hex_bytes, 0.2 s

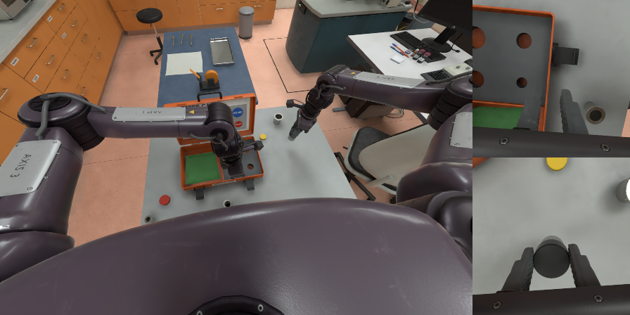R 272 603 455, -13 99 3, 22 0 97, 41. L 9 563 241, 17 98 6, 19 3 -98, 22. Base. Head -10 62. Camera 1500, 0 88 47, 100 0 0

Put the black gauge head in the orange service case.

A1B6C28258107F273CB81800800800800800800CD5800800800800800
